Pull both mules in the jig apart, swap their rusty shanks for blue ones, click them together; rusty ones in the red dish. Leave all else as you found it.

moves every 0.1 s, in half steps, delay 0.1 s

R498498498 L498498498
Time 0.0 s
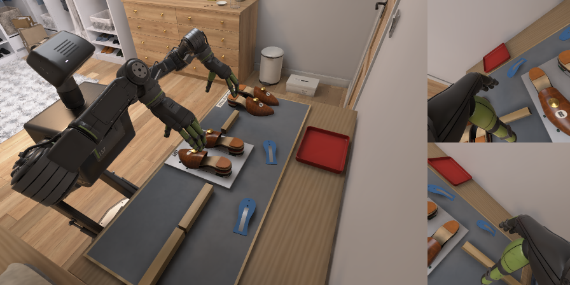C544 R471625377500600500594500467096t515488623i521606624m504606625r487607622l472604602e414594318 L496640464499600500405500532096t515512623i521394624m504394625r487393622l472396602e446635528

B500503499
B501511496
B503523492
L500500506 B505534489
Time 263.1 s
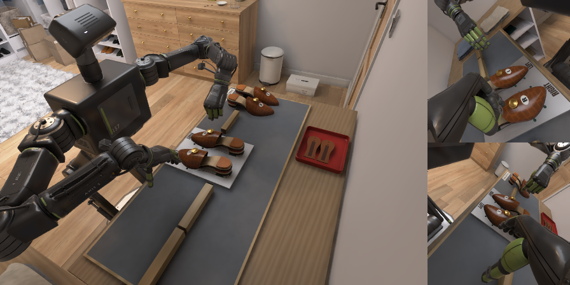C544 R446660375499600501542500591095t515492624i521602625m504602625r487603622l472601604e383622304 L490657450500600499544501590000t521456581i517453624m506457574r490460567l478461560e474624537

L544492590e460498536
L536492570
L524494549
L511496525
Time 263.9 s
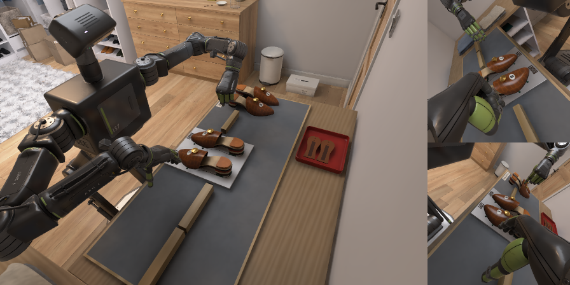C544 R446660375499600500542500591095t515492624i521602625m504602625r487603622l472601604e383622304 L499656467500600499545500590000t521456581i517453624m506457574r490460567l478461560e467623543

hold
Lt500499507i499490503m500500504
Lt498507527i499476504m500498520r500501513l501502505
Lt496531542i499455502m498478542r499492537l500499526
Lt494554534i503453498m498445545r497456553l497475546
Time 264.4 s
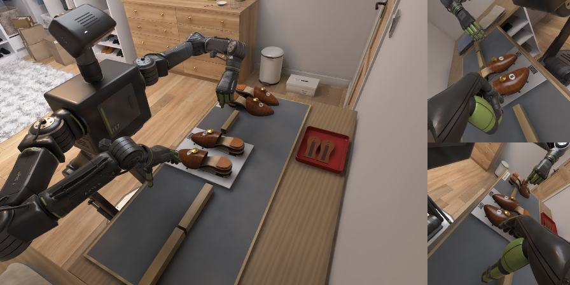C544 R446660375499600500542500591095t515492624i521602625m504602625r487603622l472601604e383622304 L499656467500600499545500590006t519463607i516429629m505454597r490462582l479464568e467623543

Lt496549516i505465496m499446529r498439541l493445540
Lt498528501m500461509r499448517l494437515
Lt500510498m500482500r500473501l498462497
Lm500492499r500487498l500483493
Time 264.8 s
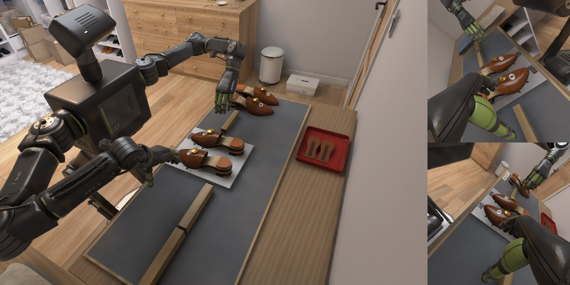C544 R446660375499600500542500591095t515492624i521602625m504602625r487603622l472601604e383622304 L499656467500600499545500590096t515510624i521396625m504397626r488400623l472402606e467623543

Ll500493496
Ll500497499
Ll500499499
Ll500499500
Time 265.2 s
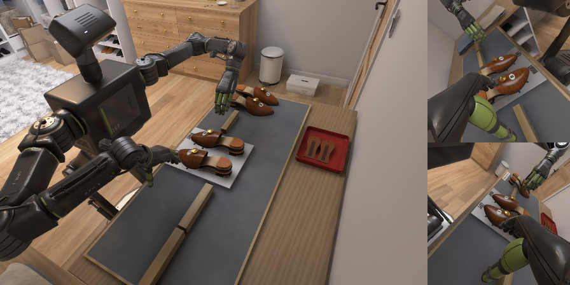C544 R446660375499600500542500591095t515492624i521602625m504602625r487603622l472601604e383622304 L499656467500600499545500590096t515512623i521396625m504394625r488393622l472397603e467623543

hold
hold
hold
hold
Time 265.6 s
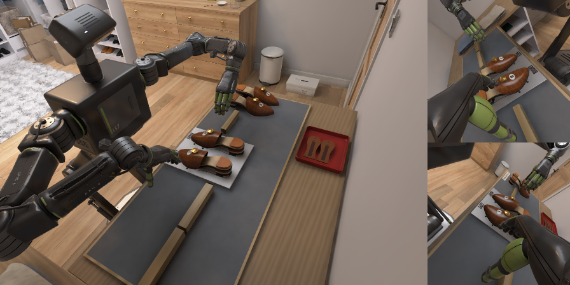C544 R446660375499600500542500591095t515492624i521602625m504602625r487603622l472601604e383622304 L499656467500600499545500590096t516512623i521396625m504394625r488393622l471395602e467623543

hold
hold
hold
hold
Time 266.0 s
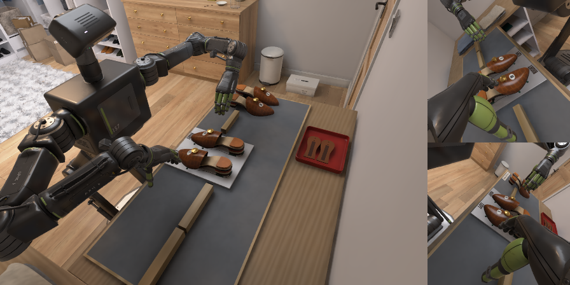C544 R446660375499600500542500591095t515492624i521602625m504602625r487603622l472601604e383622304 L499656467500600499545500590096t516512623i521396625m504394625r488393622l471395602e467623543

done
